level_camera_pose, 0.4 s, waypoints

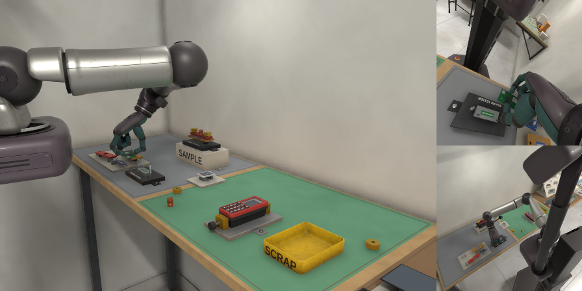R -280 307 1067, 0 100 -1, -89 0 -46, 16, tips 17 25 107, 17 67 108, 6 45 63, -10 43 56, -22 42 51. Base. Camera 379, 0 25 97, 100 1 0
R430577517500600499411500454016t500500500i500500500m500500500r500500500l500500500 B500500500

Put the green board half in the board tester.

R441580516502600498420500440001t501505497i501494497
